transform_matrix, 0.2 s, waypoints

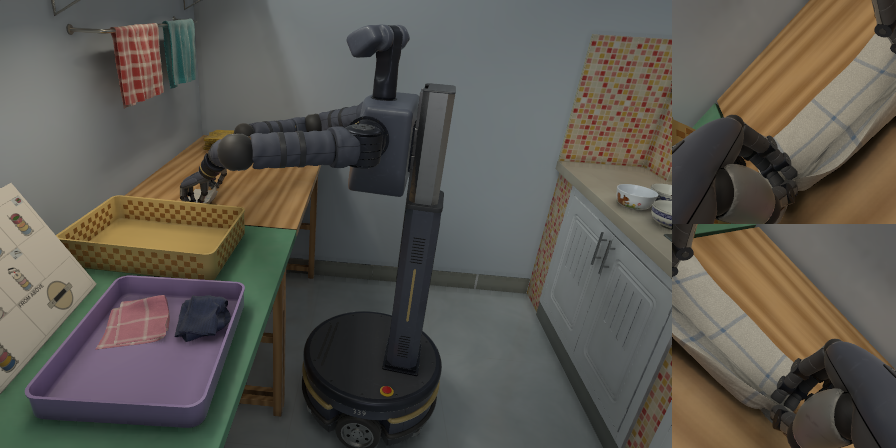R 647 -57 33, 1 0 -100, 94 33 1, 0, tips 16 45 121, 21 59 125, 4 60 124, -13 57 122, -27 58 109. L 624 128 33, 1 0 -100, -100 8 -1, 0, tips 16 -45 122, 21 -60 126, 4 -58 125, -12 -53 122, -28 -55 109. Base. Camera -124 1442 679, 18 -88 -43, -97 -23 5
right matrix: -0.329 0.944 0.011 0.647 0.944 0.329 0.002 -0.057 -0.001 0.011 -1.000 0.033; gripper: 0.000; thumb: 0.016 0.045 0.121; index: 0.021 0.059 0.125; middle: 0.004 0.060 0.124; ring: -0.013 0.057 0.122; little: -0.027 0.058 0.109
left matrix: -0.083 -0.997 0.007 0.624 -0.997 0.083 -0.002 0.128 0.001 -0.008 -1.000 0.033; gripper: 0.000; thumb: 0.016 -0.045 0.122; index: 0.021 -0.060 0.126; middle: 0.004 -0.058 0.125; ring: -0.012 -0.053 0.122; little: -0.028 -0.055 0.109
base: 0.000 0.000 0.000

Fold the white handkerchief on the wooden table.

right matrix: -0.313 0.950 0.006 0.594 0.950 0.313 0.001 -0.063 -0.001 0.006 -1.000 0.021; gripper: 0.001; thumb: 0.016 0.049 0.120; index: 0.021 0.054 0.123; middle: 0.004 0.058 0.123; little: -0.028 0.060 0.109
left matrix: -0.078 -0.997 0.007 0.572 -0.997 0.078 0.000 0.121 -0.001 -0.007 -1.000 0.022; thumb: 0.016 -0.051 0.119; index: 0.021 -0.052 0.123; middle: 0.004 -0.056 0.124; ring: -0.012 -0.054 0.122; little: -0.028 -0.057 0.109
